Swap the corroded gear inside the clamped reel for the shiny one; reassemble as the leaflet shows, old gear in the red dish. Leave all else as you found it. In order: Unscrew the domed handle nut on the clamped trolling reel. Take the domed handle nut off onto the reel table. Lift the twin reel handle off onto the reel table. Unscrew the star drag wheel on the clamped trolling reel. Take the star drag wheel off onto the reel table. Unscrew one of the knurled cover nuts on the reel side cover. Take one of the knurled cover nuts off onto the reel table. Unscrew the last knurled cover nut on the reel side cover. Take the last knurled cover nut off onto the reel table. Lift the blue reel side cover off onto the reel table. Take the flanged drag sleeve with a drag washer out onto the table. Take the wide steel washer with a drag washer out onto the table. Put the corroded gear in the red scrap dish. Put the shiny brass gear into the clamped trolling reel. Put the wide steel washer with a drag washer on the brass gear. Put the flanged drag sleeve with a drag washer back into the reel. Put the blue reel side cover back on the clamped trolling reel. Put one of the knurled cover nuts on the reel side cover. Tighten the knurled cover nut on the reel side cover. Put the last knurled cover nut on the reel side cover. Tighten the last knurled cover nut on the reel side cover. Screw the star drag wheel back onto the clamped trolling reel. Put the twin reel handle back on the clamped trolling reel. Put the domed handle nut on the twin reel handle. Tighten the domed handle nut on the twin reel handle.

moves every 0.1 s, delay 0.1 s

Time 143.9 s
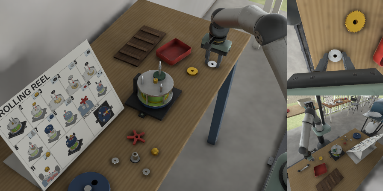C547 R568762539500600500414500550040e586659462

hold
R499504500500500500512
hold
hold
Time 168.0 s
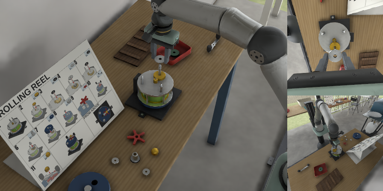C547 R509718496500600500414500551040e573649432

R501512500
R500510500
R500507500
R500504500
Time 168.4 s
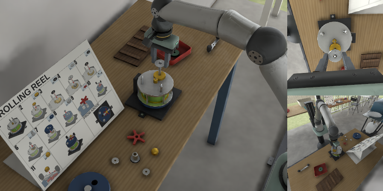C547 R510723496500600500414500551040e572649433

hold
hold
hold
R500507500
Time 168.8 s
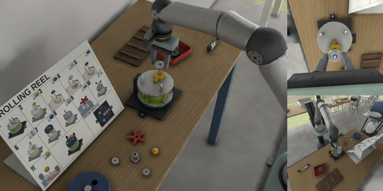C547 R510724496500600500414500551040e572649433

R500515500
R500522500
R500524500
R500518500
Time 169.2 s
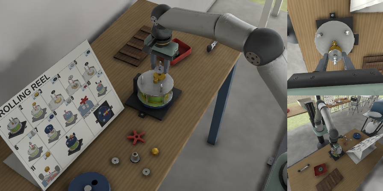C547 R510731496500600500414500551040e571650433

R500510500
R500504500
R500502500500500500510
R500501500500500500509
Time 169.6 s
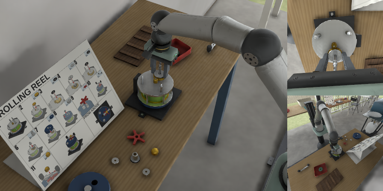C547 R510736496500600500414500551040e570651434

hold
hold
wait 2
R500493500
R500484500
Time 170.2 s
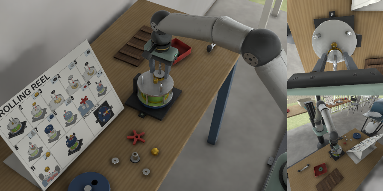C547 R510736496500600500414500551049e570651434

R500474500
R500466500
R500463500
R500467499
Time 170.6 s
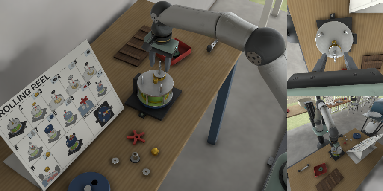C547 R509725496500600500414500550049e572649433

R498477495
R496486487
R492494472
R488499459
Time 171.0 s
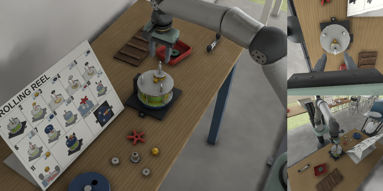C547 R509714493500600500414500551049e574647431

R485504450
R484510447500500499481
R484520445
R484530445
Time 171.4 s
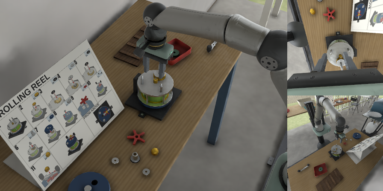C547 R503716473500600500414500551031e575643420

R484537445
R484539445
R484540445
R484539446
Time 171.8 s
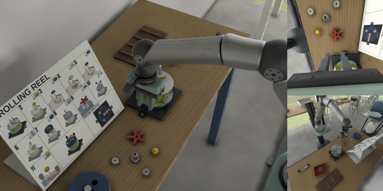C547 R495731448501600500414500551030e572643411

R485538452
R488534458
R492525471
R495515483
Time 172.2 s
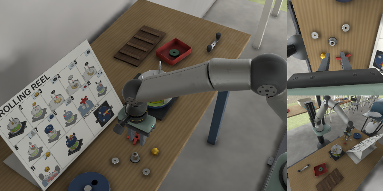C547 R489748426501600500414501551030e566648404

R498507493
R500502498
R500500500
hold
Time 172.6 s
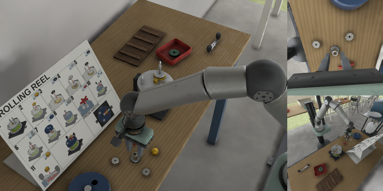C547 R488752422500600500414500551030e564649402

R500501500
R500505500
R500510500
R500514500
R500515500
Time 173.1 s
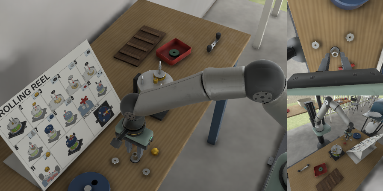C547 R488755421500600500414500551030e563650402

R500512500
R500507500
R500503500
hold
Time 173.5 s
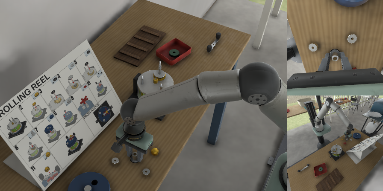C547 R488760421500600500414500551030e561652402

R500500500500500501470
hold
R500500500500500500500
hold
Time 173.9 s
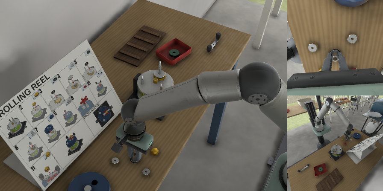C547 R488760421500600500414500550017e561651402

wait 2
R500496500
R500490500
R500483500
R500479500
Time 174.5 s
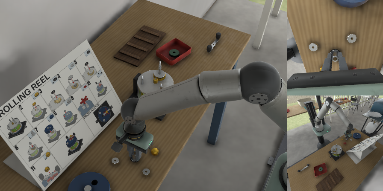C547 R488758421500600500414500551017e562651402

R500483500
R500489500
hold
hold
